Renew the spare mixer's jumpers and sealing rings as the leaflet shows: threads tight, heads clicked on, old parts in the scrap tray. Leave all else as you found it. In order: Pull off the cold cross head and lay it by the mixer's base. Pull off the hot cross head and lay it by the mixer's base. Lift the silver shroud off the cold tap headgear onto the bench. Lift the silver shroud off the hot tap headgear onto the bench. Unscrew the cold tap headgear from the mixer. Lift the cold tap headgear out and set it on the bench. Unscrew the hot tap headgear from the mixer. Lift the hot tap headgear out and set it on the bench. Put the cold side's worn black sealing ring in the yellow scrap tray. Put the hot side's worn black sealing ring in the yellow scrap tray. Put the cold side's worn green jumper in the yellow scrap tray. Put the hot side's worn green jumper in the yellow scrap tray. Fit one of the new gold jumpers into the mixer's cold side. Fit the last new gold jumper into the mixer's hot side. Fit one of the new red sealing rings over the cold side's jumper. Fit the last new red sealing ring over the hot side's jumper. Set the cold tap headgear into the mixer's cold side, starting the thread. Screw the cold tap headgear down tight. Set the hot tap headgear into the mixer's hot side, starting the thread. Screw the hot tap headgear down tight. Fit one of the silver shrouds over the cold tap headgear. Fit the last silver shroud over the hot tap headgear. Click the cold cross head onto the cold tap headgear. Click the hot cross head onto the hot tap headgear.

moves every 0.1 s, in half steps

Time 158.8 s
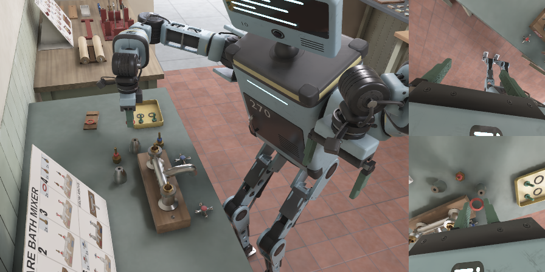C537 R453675490500600500488500599031e462620569 L578625382500600500439500579110e654582386

R574474418e485470423
R574474418
R571482423
R562496431
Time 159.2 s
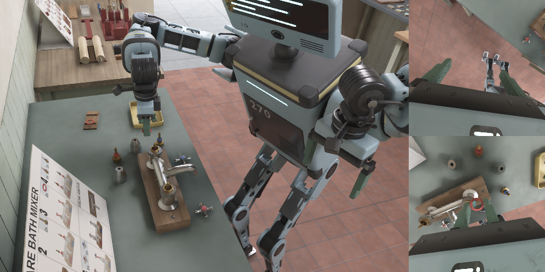C537 R469670473500600500488500599031e459614552 L578625382500600500439500579110e654582386

R543524452
R524546473
R509550489e498514483
R502538496500500500500e499510490
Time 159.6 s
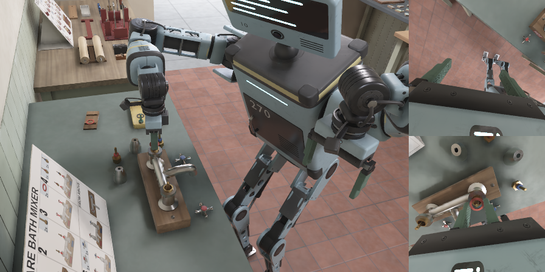C537 R474679467500600500488500599031e458617543 L578625382500600500439500579110e654582386

R500518500
R500506503
hold
hold
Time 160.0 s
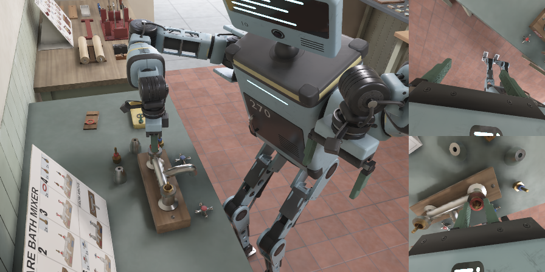C537 R474680468500600500488500599031e458618543 L578625382500600500439500579110e654582386

hold
R500502500
R500506500
R500510500
R500510500
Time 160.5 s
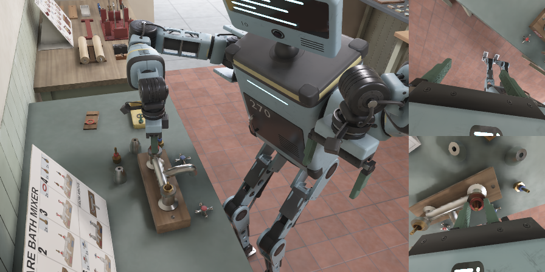C537 R474682468500600500488500599031e458618543 L578625382500600500439500579110e654582386

hold
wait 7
R500500500500500500514
hold
hold
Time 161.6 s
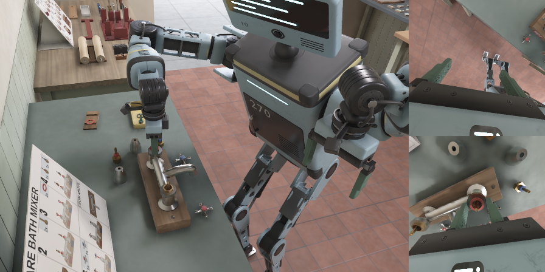C537 R474682468500600500488500599045e458618543 L578625382500600500439500579110e654582386

hold
R500482500
R500448500
R484434515
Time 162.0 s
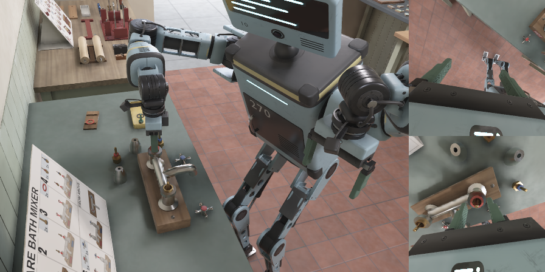C537 R474677468500600500488500599045e458616543 L578625382500600500439500579110e654582386

R458448540
R436478560
R422512569e505512575
R418534573
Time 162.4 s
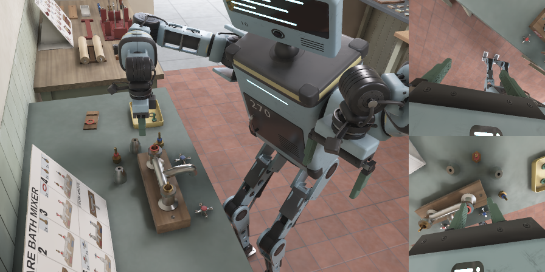C537 R461672479500600500488500599045e459616556 L578625382500600500439500579110e654582386

R416540574
R418540573
R418538573
R419538572
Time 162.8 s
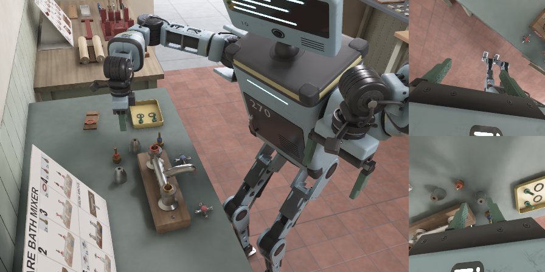C537 R443680496500600500488500599045e462622570 L578625382500600500439500579110e654582386

R418538573500500500500e512516538
R418538573e511510530
R418538573e511512528
R419538572e506514516
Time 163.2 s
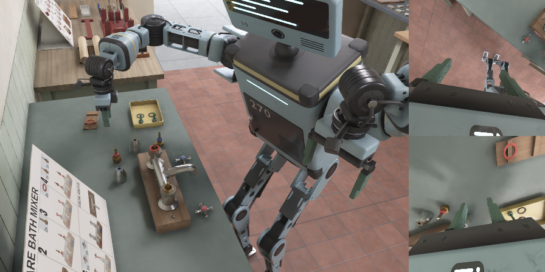C537 R425689512500600500488500599045e464625578 L578625382500600500439500579110e654582386

R421538570e504516510
R428534564e501510501
R437528556
R447520542
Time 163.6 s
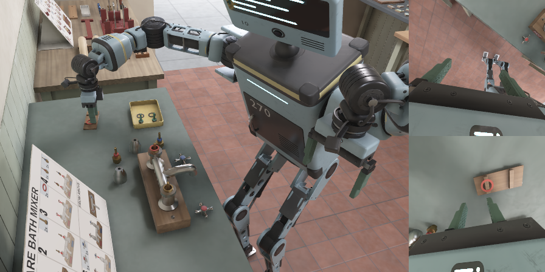C537 R409696527500600500488500599045e465628578 L578624382499600499439500579110e654581386

R463524533
R475510520
R490504509
R499500501499500501500
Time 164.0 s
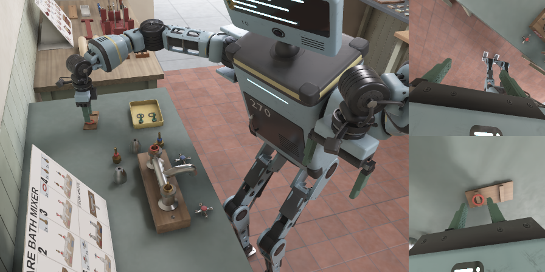C537 R403699532500600500488500599045e464629576 L578625382500600500439500579110e654581386

hold
hold
R501518501
R502532506
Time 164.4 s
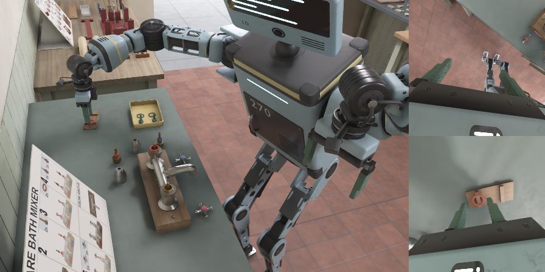C537 R403700532500600500488500599045e464630577 L578625382500600500439500579110e654581386

R502532506
R501524501
R500514500
hold
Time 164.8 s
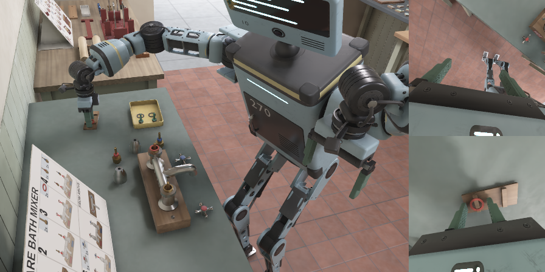C537 R403706533500600500488500599045e464632577 L578625382500600500439500579110e654581386

hold
R501500499500500500497
hold
R500500500500500500497
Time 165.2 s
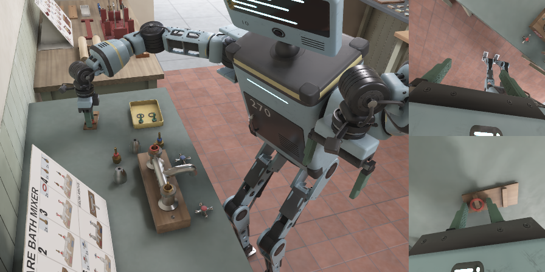C537 R403706533500600500488500599042e464632577 L578625382500600500439500579110e654581386

hold
R500500500500500500497
hold
R500500500500500500497
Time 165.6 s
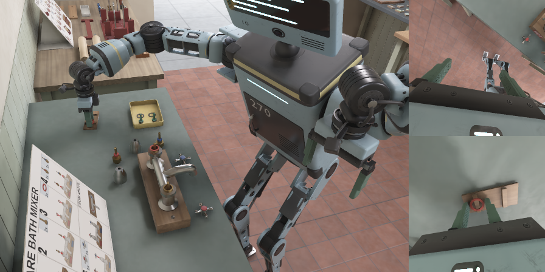C537 R403706533500600500488500599036e464632577 L578625382500600500439500579110e654581386

hold
R500500500500500500497
hold
R500500500500500500497
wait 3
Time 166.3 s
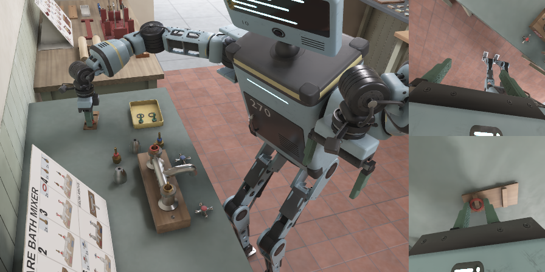C537 R403706533500600500488500599031e464632577 L578625382500600500439500579110e654581386

R500476500
R505452493
R521438473
R541438450
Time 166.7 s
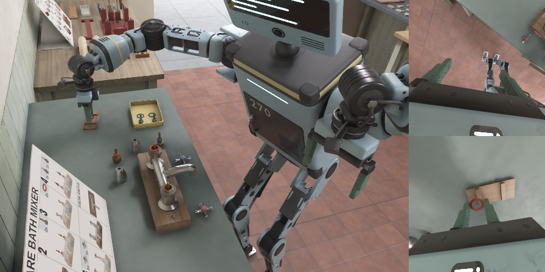C537 R405697530500600500488500599031e465629578 L578625382500600500439500579110e654581386

R557452428
R566470415501500499500e493484483
R569476409e489482472
R570476411e487482464
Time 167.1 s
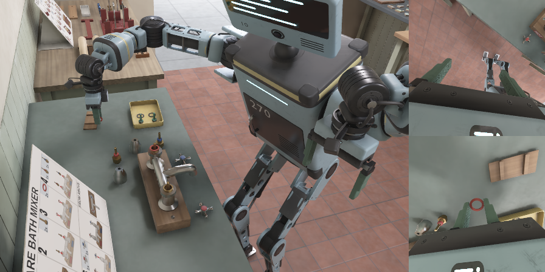C537 R419689512500600500488500599031e463626575 L578625382500600500439500579110e654582386

R570476411
R570480411
R570480411
R570478411
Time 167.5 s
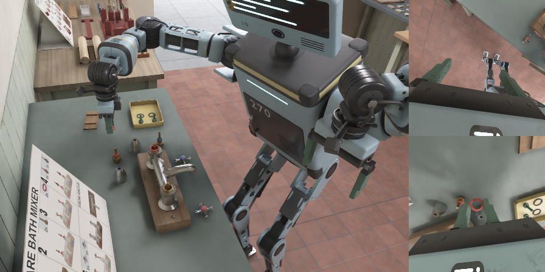C537 R435684492500600500488500599031e460623565 L578625382500600500439500579110e654582386

R570476411
R569478412e491480430
R570478411e495476422
R572478409
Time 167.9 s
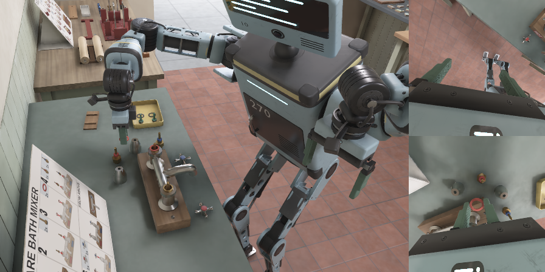C537 R450679472500600500488500599031e458619549 L578625382500600500439500579110e654582386

R570476411500500500500
R569478412
R570478411
R572478409e521484406
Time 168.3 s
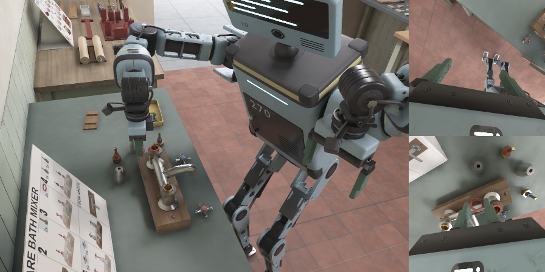C537 R466674452500600500488500599031e460616529 L578625382500600500439500579110e654582386

R570478411e528482405
R570478411e535484404
R566486415e539490409
R560500423
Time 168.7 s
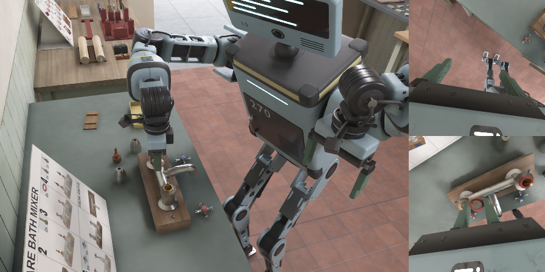C537 R481669433500600500488500599031e468612508 L578625382500600499439500579110e654582386

R541526447
R523548469
R508550488
R503538497
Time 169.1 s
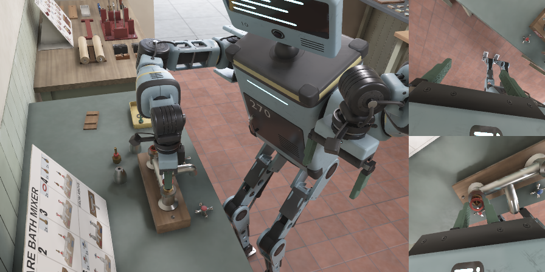C537 R487678425500600500488500599031e472617500 L578625382500600500439500579110e654582386

R499520501
hold
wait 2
R500500500
R500504500
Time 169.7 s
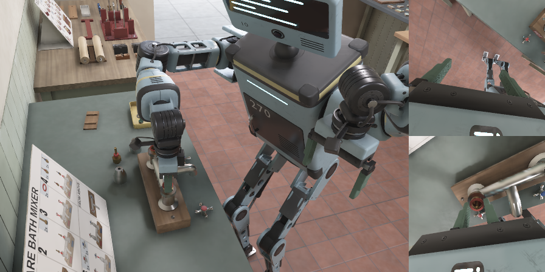C537 R487680425500600500488500599031e471618500 L578625382500600500439500579110e654582386

R501506501
R501508501
R500506500
R500506500501500499500
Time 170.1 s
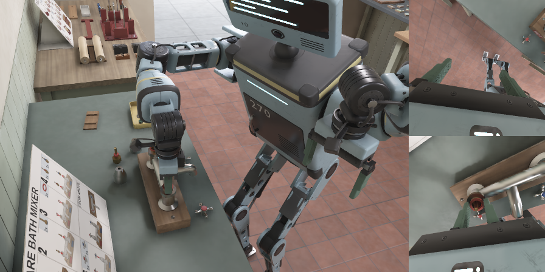C537 R487682425500600500488500599031e471619500 L578625382500600500439500579110e654582386

R500506500
hold
R500500500
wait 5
R500500500500500500514
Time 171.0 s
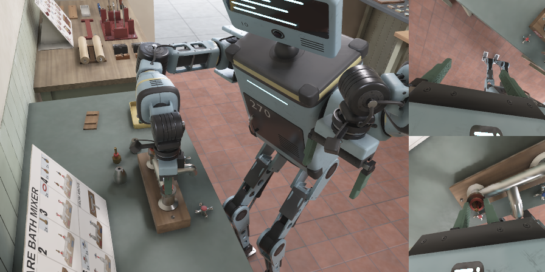C537 R487682425500600500488500599031e471620500 L578625382500600500439500579110e654582386

hold
hold
hold
hold
R500478500
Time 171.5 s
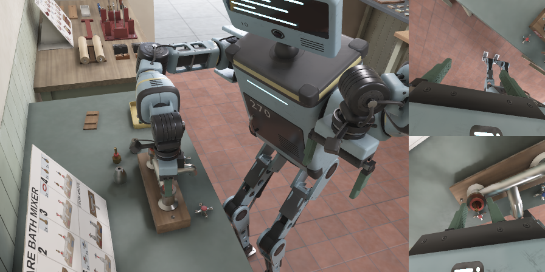C537 R487682425500600500488500599045e471620500 L578625382500600500439500579110e654582386

R500444500500498500500
R496428525500494500500
R491436562500490500500
R483462590500486500500
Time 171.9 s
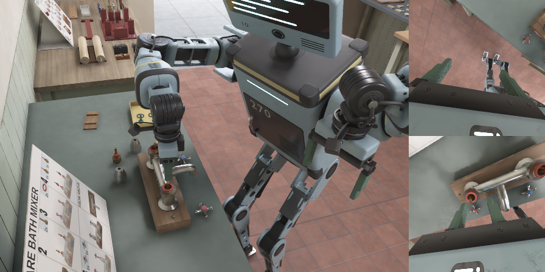C537 R487669431500600500484500599045e469613506 L578625382500600500439500579110e654582386

R480494606500482500500
R479514615500480500500e461506610
R480518616500478500500e469506616
R480518619500476500500e479508615
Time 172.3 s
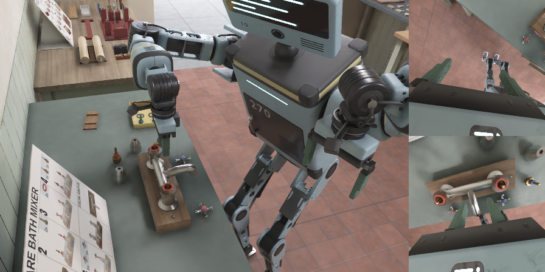C537 R482670455500600499469501595045e460613530 L578625382500600500439500579110e654582386

R480518619503476500500
R479520618503476500500
R479520618501476499500
R480522616501478499500
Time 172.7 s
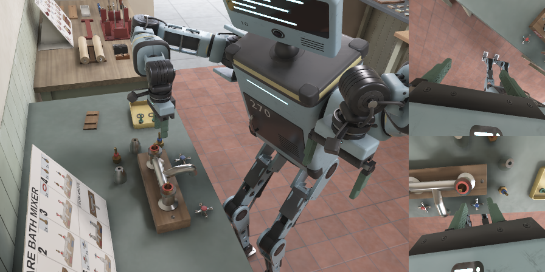C537 R478673481500600499452500588045e459617557 L578625382500600500439500579110e654582386

R482524609503480500500
R485536591503484500500
R489552563500488500500e524520569
R494556535500492500500e515518538
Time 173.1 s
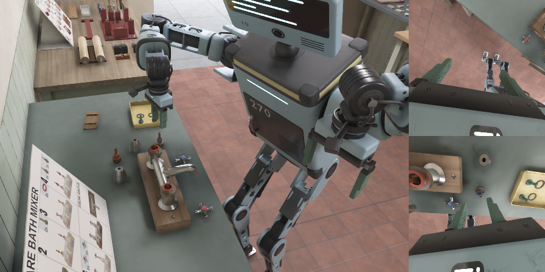C537 R475682501500600500442500581045e465623578 L578625382500600500439500579110e654582386

R496550514501494499500
R500536503
hold
hold
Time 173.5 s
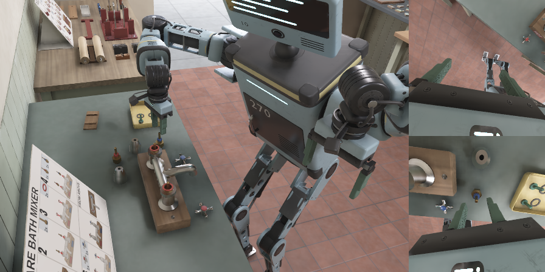C537 R474689503501600500439500580045e465626579 L578625382500600500439500579110e654582386

R500504500500498503500
R500526500500486503500
R501548499500476500500
R500558497500478500500
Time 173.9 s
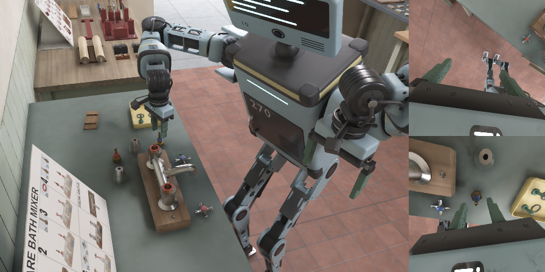C537 R474695503500600500432500573045e465628578 L578625382500600500439500579110e654582386

R499554499500486500500
R500544500
R500534500
R500518500
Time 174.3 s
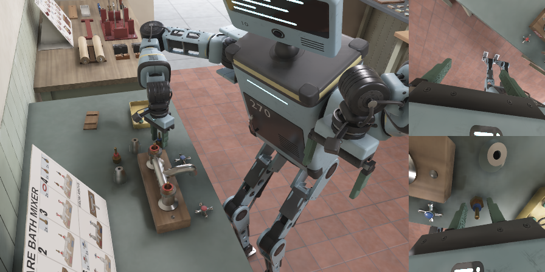C537 R474705503500600500427500569045e464632577 L578625382500600500439500579110e654582386

hold
R500500500
R500500500500498500460
R500500500500498500460
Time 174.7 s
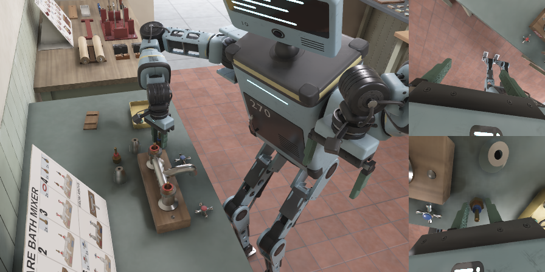C537 R474705503500600500427500568031e464632577 L578625382500600500439500579110e654582386

R500500500500500500462
hold
hold
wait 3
R500478500500498500500
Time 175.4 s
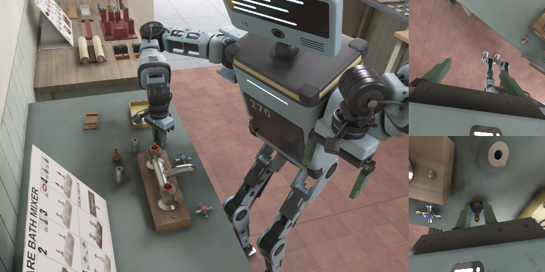C537 R474705503500600500427500568026e464632577 L578625382500600500439500579110e654582386

R500454494500494500500e499474501
R500430482500484500500
R501414465500474500500
R499412445500464500500
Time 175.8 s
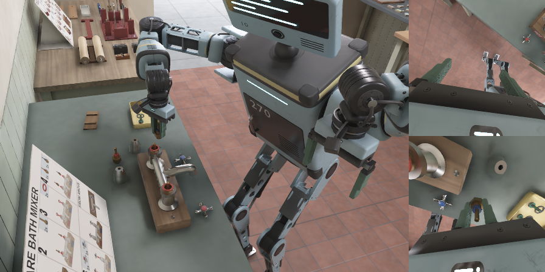C537 R474689497500600500418500557026e463626574 L578625382500600500439500579110e654582386

R499420429500458500500
R499424421501454499500
R499424418500454500500e488458414
R500426422500458500500e493458423
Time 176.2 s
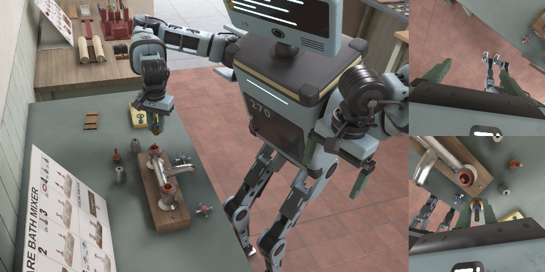C537 R474671479500600500403500525026e459618557 L578625382500600499439500579110e654582386

R500438431500464500500e497464430
R499474442500472500500e499488442
R498504456499480501500
R500526476499488501500
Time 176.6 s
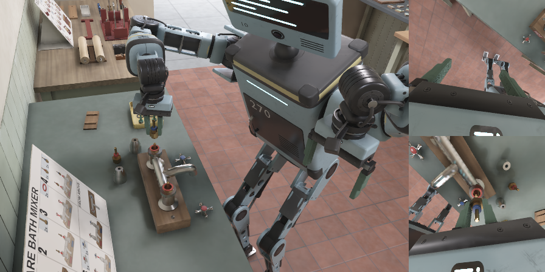C537 R474668468500600500400500506026e459614544 L578625382500600500439500579110e654582386

R499528493
R500518500500498500500
hold
hold
hold
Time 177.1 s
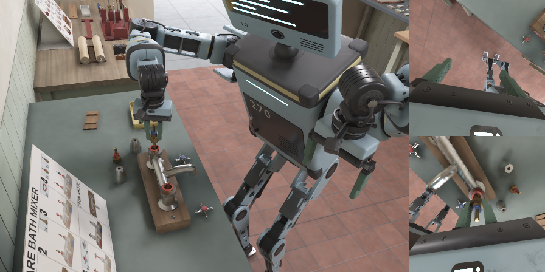C537 R474671468500600500400500504026e458616543 L578625382500600500439500579110e654582386

R499500499
R499504499
R500506500
R500508500
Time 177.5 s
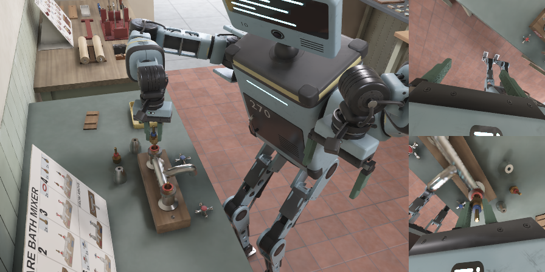C537 R474672467500600500400500504026e458617543 L578625382500600500439500579110e654582386

R500508500
R500510500
R500510500
R500508500
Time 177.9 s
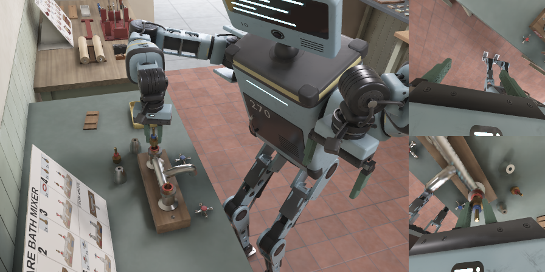C537 R474674467500600500400500504026e458618543 L578625382500600500439500579110e654582386

R500508500
R500508500
R500508500
R500508500
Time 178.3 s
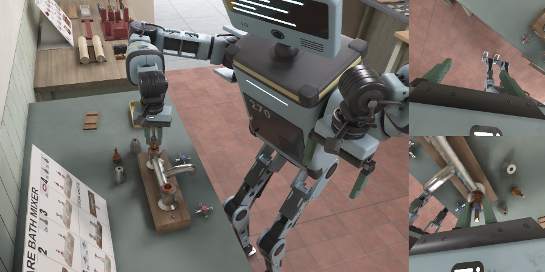C537 R473676467500600500400500504026e458619543 L578625382500600500439500579110e654582386

R500510500
R500510500
R500506500
hold
hold
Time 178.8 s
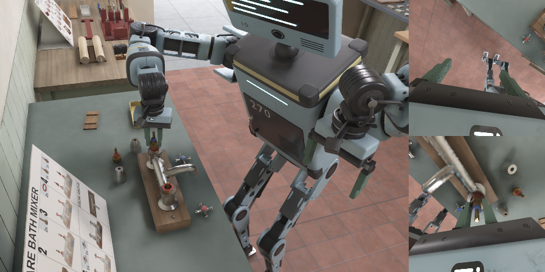C537 R473677467499600500400499504026e458620543 L578625382500600500439500579110e654582386

R500504500500518500500
R500504500500550500500
R501504501500572500500
R500504503501578499500
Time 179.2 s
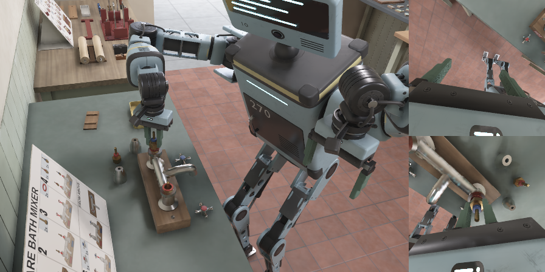C537 R474678467499600500407499536026e458620543 L578625382500600500439500579110e654582386

R499502501499578499500
R497500500500578500500
R497502500500578500500
R497504500500580500500
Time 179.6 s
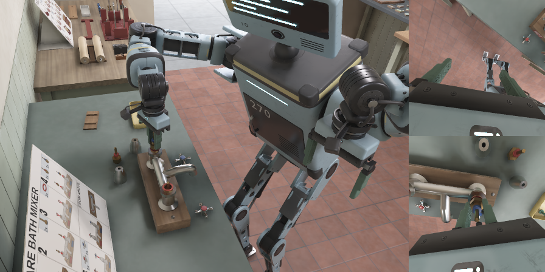C537 R474678467500600500442500582026e458620543 L578625382500600500439500579110e654582386

R497504500500580500500
R497504500500578500500
R497504500500578500500
R497504500500578500500
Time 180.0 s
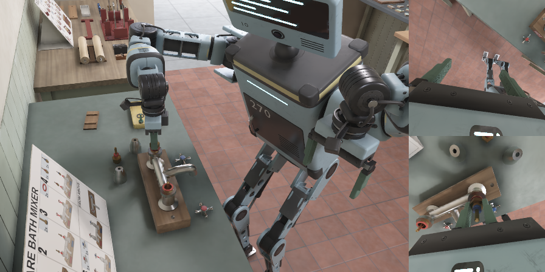C537 R474678468500600500498500600026e458620543 L578625382500600500439500579110e654582386

R497504500500580500500
R499502499500580500500
R499504499500578500500
R499504499500578500500
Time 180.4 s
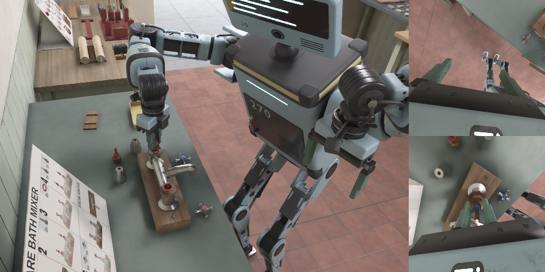C537 R474678468500600500555500583026e458620543 L578625382500600500439500579110e654582386

R499502499500580500500
R499502499500580500500
R499502499500578500500
R499504499500580500500
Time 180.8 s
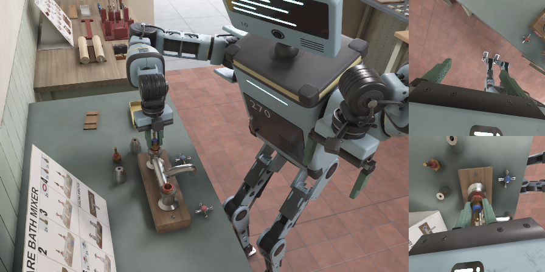C537 R474678468500600500593500538026e458620543 L578625382500600500439500579110e654582386

R499502499500580500500
R499502499500578500500
R499504499500578500500
R497504497500580500500
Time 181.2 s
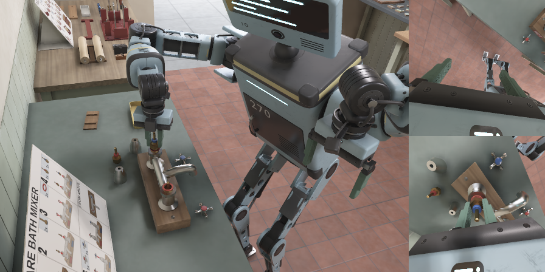C537 R474678468500600500598500479026e458620543 L578625382500600500439500579110e654582386

R496502498500580500500
R496502498500578500500
R496504498500578500500
R496502498500580500500
